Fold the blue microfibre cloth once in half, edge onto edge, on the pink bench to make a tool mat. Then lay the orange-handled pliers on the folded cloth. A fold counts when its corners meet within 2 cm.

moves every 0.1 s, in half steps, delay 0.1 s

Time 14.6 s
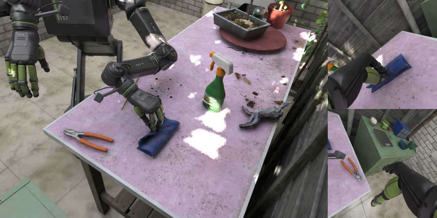C544 R415604380499600500505500400096t515488623i521606624m504606625r487607622l472604602e342574425 L497646375533592479423539550000t515463625i521449626m504449625r487452622l472450610e508626459

L495494503t501520500i499480499m500481500r500479500l501481499
L495496503t500514500i500485499m500487500r501490499
L493494505i500494499r501495499l501495499
L489488509r501498499
L484480512e502492494
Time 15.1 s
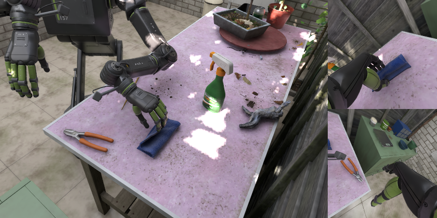C544 R415604380499600500505500400096t515488623i521606624m504606625r487607622l472604602e342574425 L496645376533592479423539551040t515481624i521426626m504427625r487427622l472425609e507626459

L481468513498500499500
L482460511497500497500
L485452508498500496500
L491448508497500495500
L493456505
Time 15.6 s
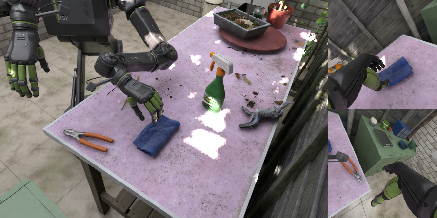C544 R415604380499600500505500400096t515488623i521606624m504606625r487607622l472604602e342574425 L493637379535591478424541550041t515481624i521426625m504426625r488425622l472423609e507624456

L496470505498500496500
L496482502
L497490500
hold
hold
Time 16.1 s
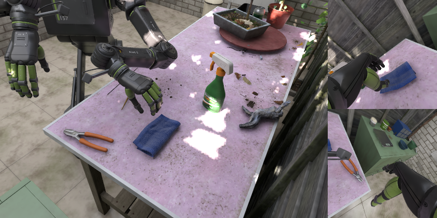C544 R415604380499600500505500400096t515488623i521606624m504606625r487607622l472604602e342574425 L492630379537590476425544549041t515481624i521426625m504426625r488425622l472423609e507621454

L498504490503500505500t500506500i500494500m500493500r500494500l500494500
L496512478508500512500t500511500i500488500m500488500r500488500l501491501
L495520464511500520500m500489500
L494526455514500523500
L494528452516500524500l500497499
